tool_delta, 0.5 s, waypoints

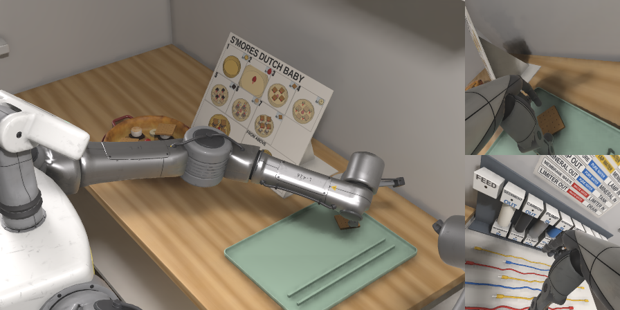R 437 926 850, 0 100 0, 97 0 24, 104, tips 9 -10 133, 25 112 135, 7 113 135, -11 113 131. L 263 1133 1379, 0 100 0, 20 0 -98, 36, tips 13 -15 126, 16 -87 128, 7 -47 81, -11 -44 71. Base. Camera 1163, -1 57 82, 100 1 0

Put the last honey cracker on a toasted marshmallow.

R500500500 L500501521500500500499t500500500m500500499r500500499 B500500500
